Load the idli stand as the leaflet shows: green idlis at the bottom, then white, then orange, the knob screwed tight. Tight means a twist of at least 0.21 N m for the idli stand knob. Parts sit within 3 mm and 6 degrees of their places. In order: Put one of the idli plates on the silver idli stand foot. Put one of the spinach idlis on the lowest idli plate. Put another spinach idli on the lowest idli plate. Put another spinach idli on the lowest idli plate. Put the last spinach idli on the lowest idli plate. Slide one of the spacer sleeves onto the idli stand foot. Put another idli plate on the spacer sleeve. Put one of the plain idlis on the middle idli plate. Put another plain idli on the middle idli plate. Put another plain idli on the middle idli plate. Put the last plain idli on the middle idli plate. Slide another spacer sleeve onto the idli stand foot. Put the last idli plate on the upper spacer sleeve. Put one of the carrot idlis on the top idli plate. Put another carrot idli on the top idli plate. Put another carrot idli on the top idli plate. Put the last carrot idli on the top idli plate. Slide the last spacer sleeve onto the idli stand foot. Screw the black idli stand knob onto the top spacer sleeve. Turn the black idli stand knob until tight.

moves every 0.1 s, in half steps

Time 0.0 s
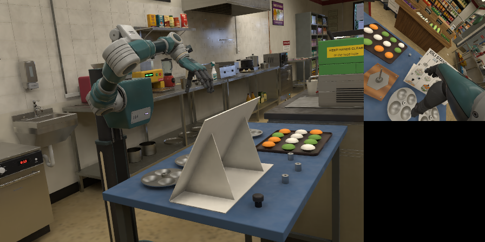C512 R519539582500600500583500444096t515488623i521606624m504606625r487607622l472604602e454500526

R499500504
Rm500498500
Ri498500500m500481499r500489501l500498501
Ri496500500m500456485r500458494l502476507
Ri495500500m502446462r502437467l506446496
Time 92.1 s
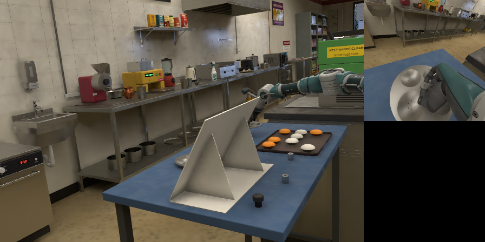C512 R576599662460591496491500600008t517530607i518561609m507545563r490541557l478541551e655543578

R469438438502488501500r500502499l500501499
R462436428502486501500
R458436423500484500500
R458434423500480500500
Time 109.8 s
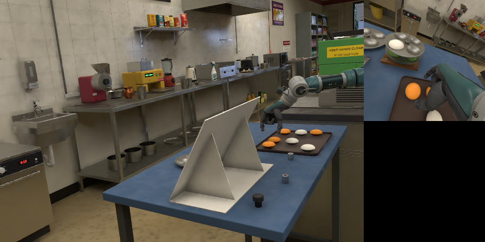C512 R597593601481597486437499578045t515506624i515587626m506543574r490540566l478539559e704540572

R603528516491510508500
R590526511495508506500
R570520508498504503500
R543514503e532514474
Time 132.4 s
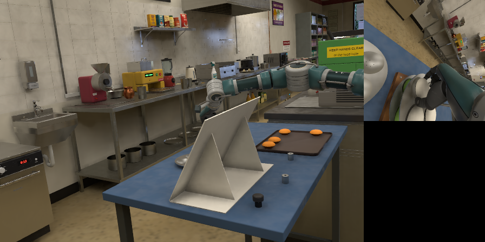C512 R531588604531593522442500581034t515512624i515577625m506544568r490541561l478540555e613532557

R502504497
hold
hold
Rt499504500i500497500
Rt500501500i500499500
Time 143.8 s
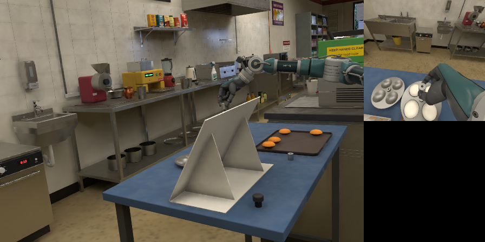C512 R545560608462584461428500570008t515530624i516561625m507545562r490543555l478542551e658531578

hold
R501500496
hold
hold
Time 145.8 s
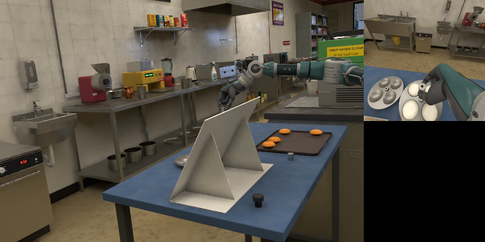C512 R545564608462584462428499570008t515530624i516561625m507545562r490543555l478542551e658532578

R501504496
R501512496
R501514498
R501512498
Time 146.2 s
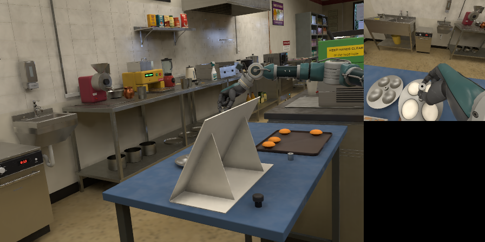C512 R545567608462584462428499570008t515530624i516561625m507545562r490543555l478542551e658533578

hold
hold
R501498496
hold
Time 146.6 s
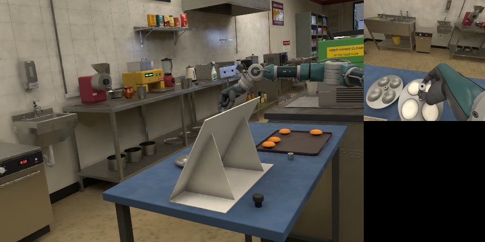C512 R545567608462584462428499570008t515530624i516561625m507545562r490543555l478542551e658534578

R501502496
R501516496
R502534497
R502546497
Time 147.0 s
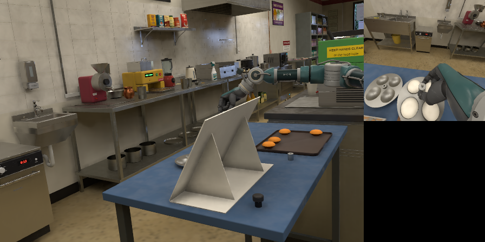C512 R545573608462584462428499570008t515530624i516561625m507545562r490543555l478542551e659535579

R500548497e497514500
R501542496
R501532496
R501524496
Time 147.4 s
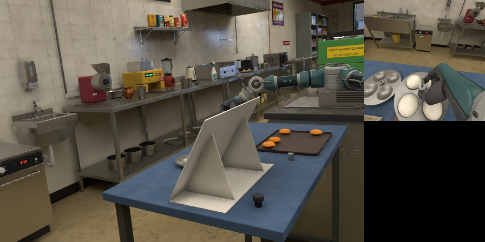C512 R545582608462584462428499570008t515530624i516561625m507545562r490543555l478542551e659538579

R500516497
R500506497
hold
hold
R501498496t501508498i502491498
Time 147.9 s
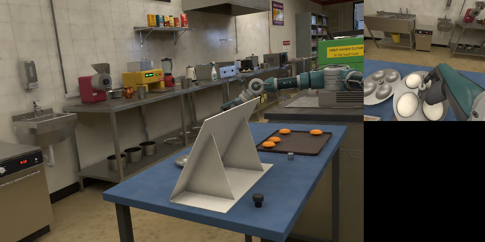C512 R545583608462584462428499570008t515530624i516560625m507545562r490543555l478542551e658539579

Rt500503499i500497499
R501496496t500499500i500501500
R501492496t500499500
R502478497t500498500i500502500
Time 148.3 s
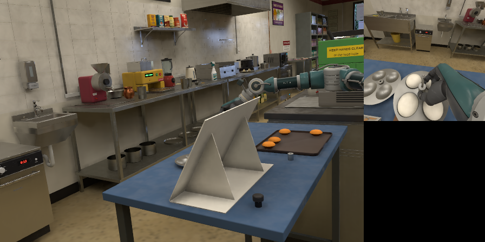C512 R545583608462584462428499570010t515529624i515562626m507545562r490543555l478542551e659539579

R502462497t500498500
R499442494500498500500t500495500i499506500m500500502r500499501l500499501
R498430493501496498500t500495500i499507500r500499502
R495434494504496498500m500499507r500498506l501498505
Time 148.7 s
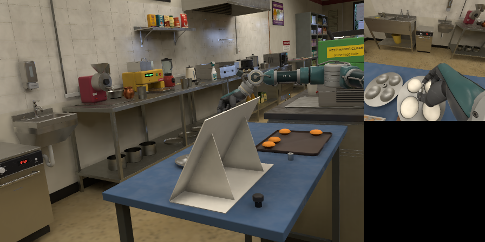C512 R544571607463585462427499569018t515524624i515568626m507545564r490542556l478541551e658535579

R496448492i500503500m500497506r500499504l501499504
R499470494501498498500m500499507r500499506l501498504
Rm499500505r500499505l501499503
hold
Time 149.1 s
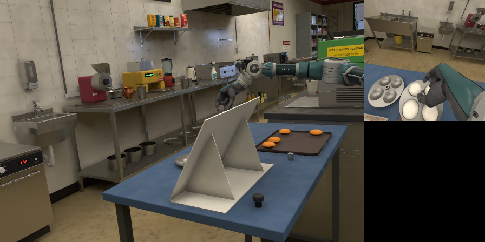C512 R544564607464586463426499567020t515523624i515571626m507543571r490541563l479539556e657532578

Rm500500502l500500502
Rr500500501
Rt500497501i499505501
Rt500486502i499516502
Rt500474501i500527500
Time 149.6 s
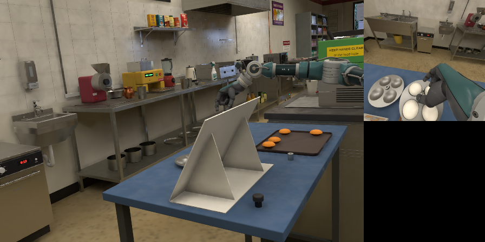C512 R544565607464586462426499567028t515518626i514578627m507543574r490540566l479539559e657532578

Rt501472498i501526497l500500501
Rt500480496i501517496
Rt500490497
hold
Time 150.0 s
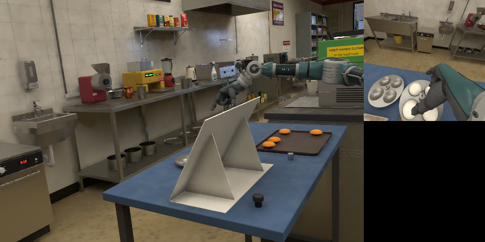C512 R544565607464586462426499567069t515489623i515603625m507543574r490540566l478539560e657532578

hold
hold
R478500496t500508502i500498501
R455504493t500513502i500492501
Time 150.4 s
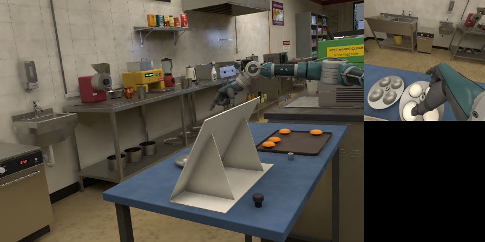C512 R541565607464585462426499567065t515492624i515602625m507543574r490540566l478539560e655532578

R429512488t500515500i500488501
R416520481t500512495i500488496
R423536456503498500500t500510489i500490491
R440548434505494496500t501511484i500489484
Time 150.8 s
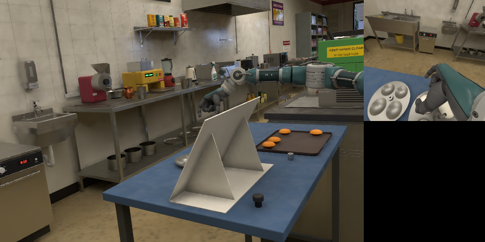C512 R524572600466586462425499566039t515510617i515584619m507543574r490540566l478539560e639534573

R458558420506490495500t501509487i501490486e468512486
R469564416508488496500t501511493i501490492e477508490
R473568416508488496500t500505499i500502501e475514491
R470570421506488495500t500504499i500497499m500500499r500500499l501501499e464524485
